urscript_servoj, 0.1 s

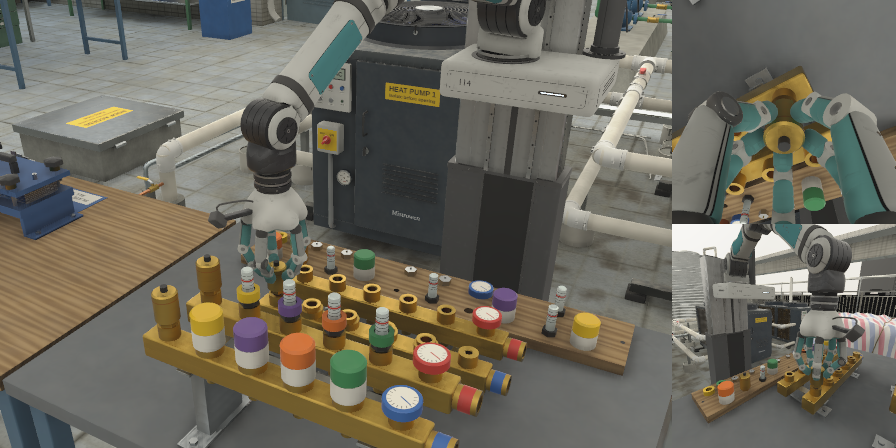R joints 14 65 61 0 53 158, 728 -166 139, 0 0 -100, -99 -14 0, 29, tips 0 -23 147, 22 -7 147, 13 19 146, -14 18 147, -21 -7 147. Torso joints 868. Base. Camera 1520 390 712, -78 -43 -45, -49 87 0
servoj([0.2456, 1.1335, 1.0696, 0.0018, 0.9335, 2.7520])
rq_move(208)
set_thumb([0.000, -0.023, 0.147])
set_index([0.022, -0.007, 0.147])
set_middle([0.013, 0.019, 0.146])
set_ring([-0.014, 0.018, 0.147])
set_little([-0.021, -0.007, 0.147])
set_torso([0.868])
set_base([0.000, 0.000, 0.0000])

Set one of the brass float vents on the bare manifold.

servoj([0.2472, 1.1368, 1.0685, 0.0015, 0.9323, 2.6197])
rq_move(206)
set_index([0.023, -0.008, 0.147])
set_middle([0.014, 0.018, 0.146])
set_ring([-0.013, 0.018, 0.146])
set_little([-0.022, -0.007, 0.147])
set_base([0.000, 0.000, -0.0001])
